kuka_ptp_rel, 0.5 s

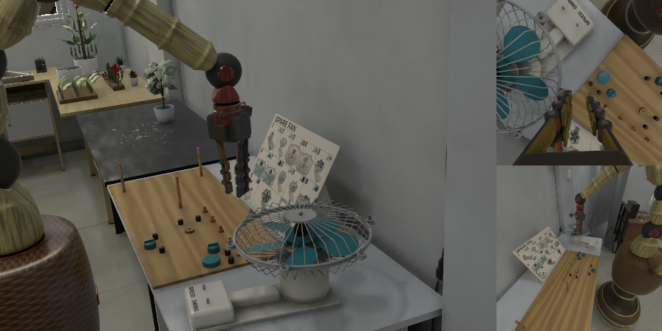R joints 8 6 31 94 0 49 129, 562 -71 963, 0 0 -100, -69 73 0, 25. Torso joints 169. Base. Camera 207 -1337 1476, 28 90 -33, 94 -32 -8

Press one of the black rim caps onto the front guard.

PTP_REL {A1 -4.00, A2 5.35, A3 7.21, A4 2.05, A5 0.26, A6 -14.77, A7 20.42}
GRIP(27.9)
